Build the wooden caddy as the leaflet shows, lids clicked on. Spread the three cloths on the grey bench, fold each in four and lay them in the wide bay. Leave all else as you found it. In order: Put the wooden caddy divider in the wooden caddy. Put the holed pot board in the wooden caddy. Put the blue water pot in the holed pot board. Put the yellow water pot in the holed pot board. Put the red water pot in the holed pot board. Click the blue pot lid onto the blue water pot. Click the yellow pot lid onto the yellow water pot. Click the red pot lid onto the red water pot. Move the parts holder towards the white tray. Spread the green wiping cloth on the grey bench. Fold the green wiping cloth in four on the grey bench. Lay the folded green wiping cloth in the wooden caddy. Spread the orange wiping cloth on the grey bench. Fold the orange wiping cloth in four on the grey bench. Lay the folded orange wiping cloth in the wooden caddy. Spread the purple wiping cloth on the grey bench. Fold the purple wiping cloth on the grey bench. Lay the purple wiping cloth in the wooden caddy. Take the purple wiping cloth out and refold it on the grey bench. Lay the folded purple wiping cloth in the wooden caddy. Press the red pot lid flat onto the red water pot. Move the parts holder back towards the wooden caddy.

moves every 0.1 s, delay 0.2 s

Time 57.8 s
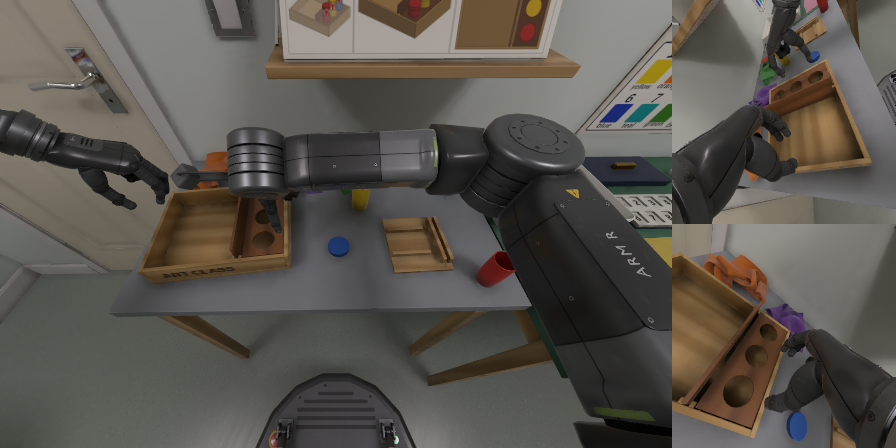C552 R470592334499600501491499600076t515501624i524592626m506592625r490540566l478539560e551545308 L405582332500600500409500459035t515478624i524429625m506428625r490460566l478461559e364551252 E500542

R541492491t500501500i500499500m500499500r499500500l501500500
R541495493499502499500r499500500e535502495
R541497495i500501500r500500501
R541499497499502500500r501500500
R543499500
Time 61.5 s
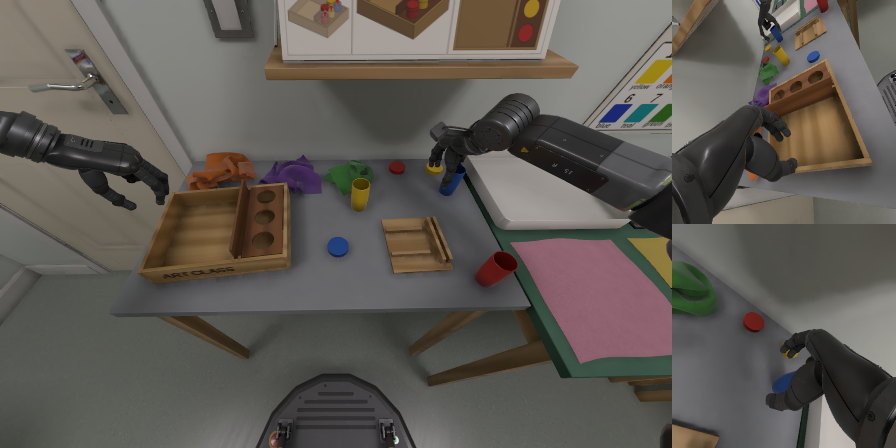C552 R568601374500600500500500600070t515504624i524589626m506589625r491540566l479539560e612553283 L405583332500600500409500459035t515478624i524429625m506428625r490460566l478461559e364551252 E500542

R516499499
R514499499
R512500499
R509500499
hold
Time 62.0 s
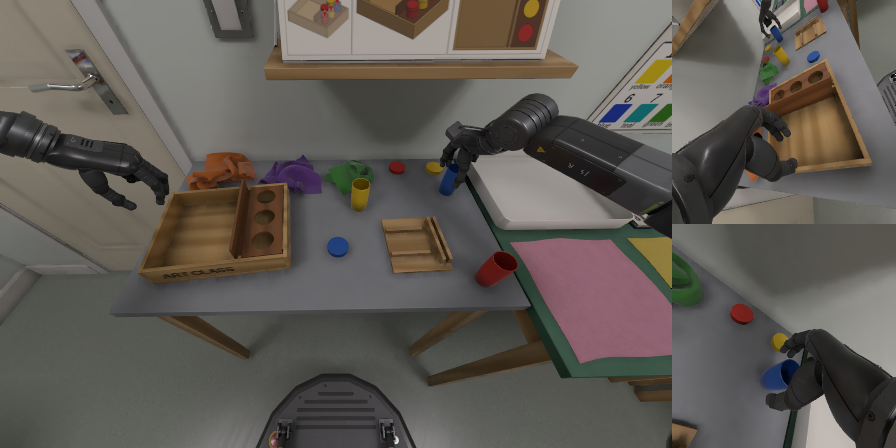C552 R576601374500600500501500600070t515504624i524589626m506589625r491540566l479539560e615553281 L405583332500600500409500459035t515478624i524429625m506428625r490460566l478461559e364551252 E500542

hold
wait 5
Rt500505500i500496500m500495500
hold
Ri500496500m500495500
Rt500504500i500495500m500495500
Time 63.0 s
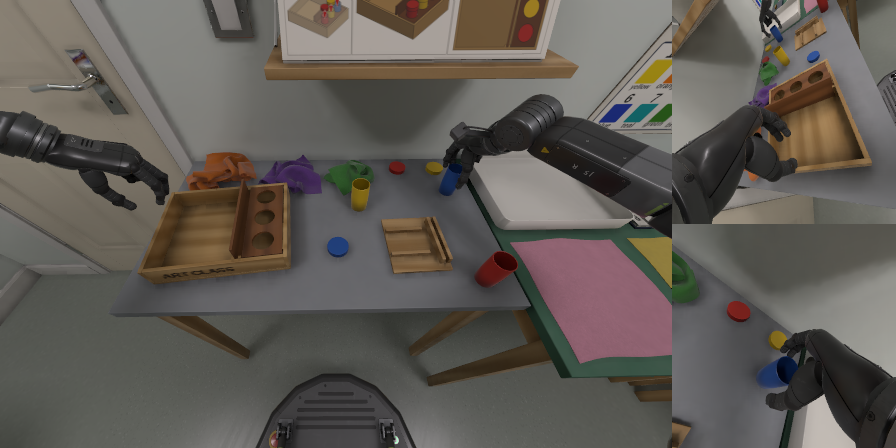C552 R577601374500600500501500600068t515505624i524588626m506588625r491540566l479539560e615553280 L405583332500600500409500459035t515478624i524429625m506428625r490460566l478461559e364551252 E500542

Rt500504500i500495500m500495500
Rt500504500i500495500m500495500
Rt500504500i500495500m500495500
Rt500504500i500495500m500495500
Rt500504500i500495500m500495500
